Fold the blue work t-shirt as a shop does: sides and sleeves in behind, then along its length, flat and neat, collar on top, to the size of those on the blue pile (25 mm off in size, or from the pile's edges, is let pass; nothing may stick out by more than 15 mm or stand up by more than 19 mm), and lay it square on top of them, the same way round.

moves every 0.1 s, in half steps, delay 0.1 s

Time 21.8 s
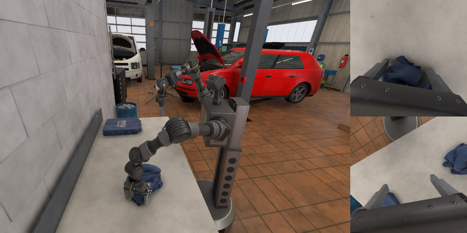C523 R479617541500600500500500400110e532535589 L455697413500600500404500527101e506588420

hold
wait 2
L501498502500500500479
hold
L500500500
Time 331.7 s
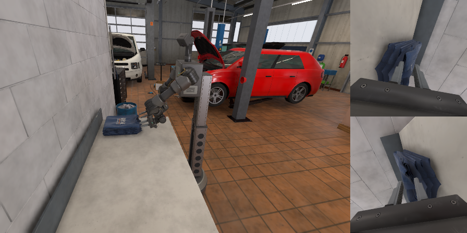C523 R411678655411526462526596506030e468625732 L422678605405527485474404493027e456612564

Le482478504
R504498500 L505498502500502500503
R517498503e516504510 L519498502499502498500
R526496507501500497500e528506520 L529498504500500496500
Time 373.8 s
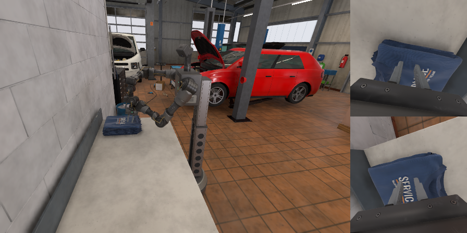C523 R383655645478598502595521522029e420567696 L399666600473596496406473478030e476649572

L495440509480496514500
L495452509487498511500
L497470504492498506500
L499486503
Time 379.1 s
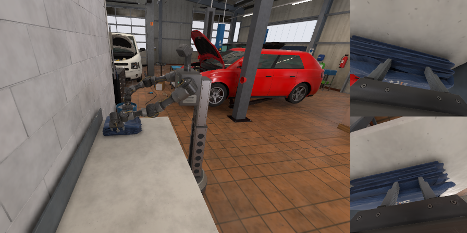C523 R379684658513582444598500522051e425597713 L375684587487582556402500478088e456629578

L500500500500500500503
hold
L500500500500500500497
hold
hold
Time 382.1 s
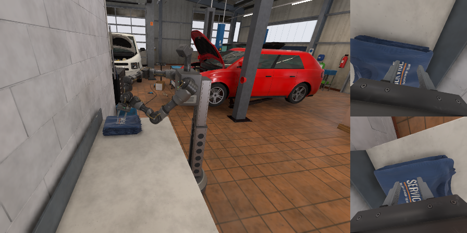C523 R374655649480598493595521521045e420570702 L382655594464593497409465478047e465641571

R498490474507502505500 L505492524491500504500
R499496489 L502496513
R499498498501500502500 L501498506500500500497
L501500502500500500497
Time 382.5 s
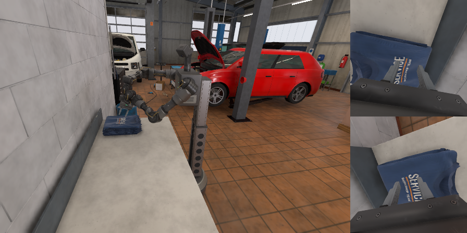C523 R374653643475597500595524521045e420568693 L383653600461591490411459480047e463639570

hold
hold
hold
hold
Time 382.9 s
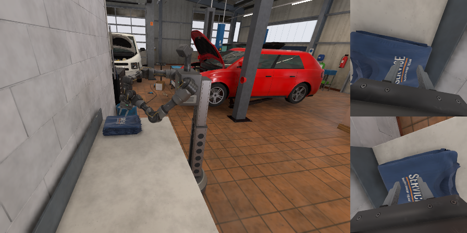C523 R373653643475597500595525521045e420568693 L383653600460591490411459480044e463639570

hold
R504496505498500501503 L504494498501500502503
R507490510496498502510 L507490492503502505511
R512482521492498506500 L516482483505504511500
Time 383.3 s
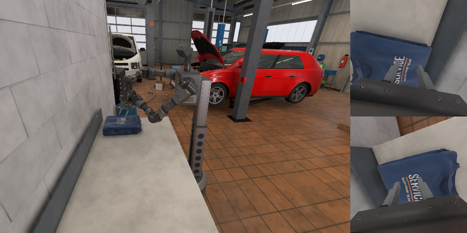C523 R374652644474597499594526521053e420567695 L384652599459591491412458480055e464640569

R519474529488496508512 L524474477507506514510
R525466537483494511500 L532466471509508518500
R527460542482494513510e519480602 L535462467511510522510
R528460544482494513500 L536462465511510522500
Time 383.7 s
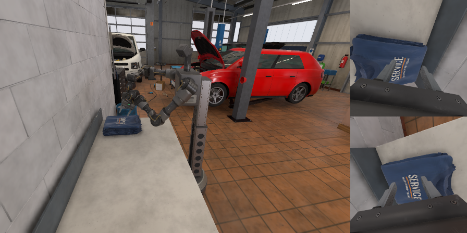C523 R378647650469594490592533521072e421566708 L389647594450586498415450481072e469645565

R529462541481494511507 L536460465511508522507
R526464539483494511500 L533464468510508520500
R521470534487496509503 L527470473507508519503
R516478523490496507500 L520480481504506513500
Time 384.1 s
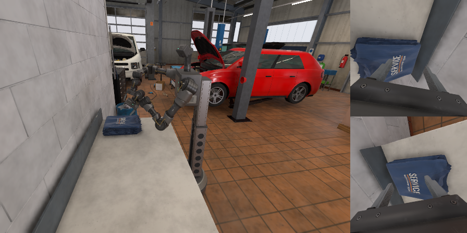C523 R384638659460589476587544520085e429563732 L396638587436577508423438483085e480653564

R510486515493498504500 L512486488504502507500
L505494493
hold
R499500498500500500500 L499502498500500500500
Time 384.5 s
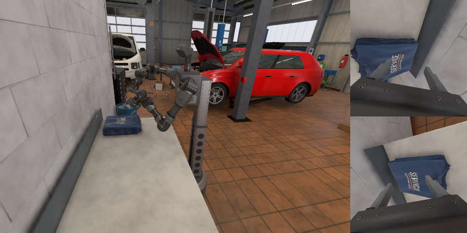C523 R385637661459587473586546519085e431564737 L398636585434574510425436483085e482655564

hold
hold
hold
hold
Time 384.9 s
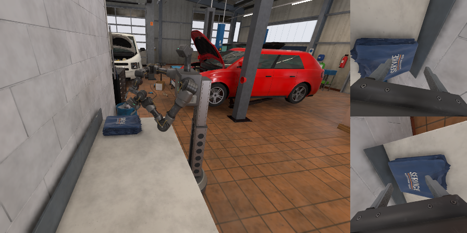C523 R385636661459587473586547519085e431564737 L398637585434574510425436483085e482655564

hold
hold
hold
hold
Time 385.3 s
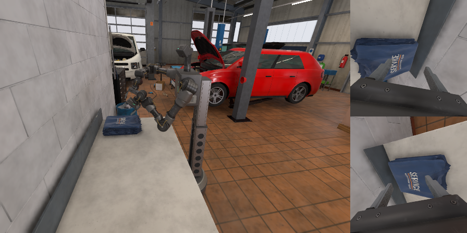C523 R385636661459587473586547519085e431564737 L398637585434574510425436483085e482655564

hold
hold
hold
hold
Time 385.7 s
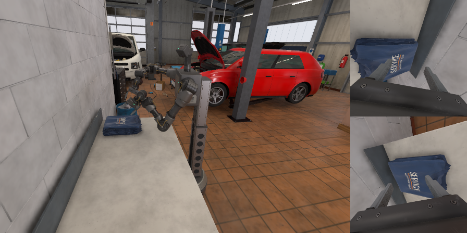C523 R385636661459587473586547519085e431564737 L398637585434574510425436483085e482655564

done
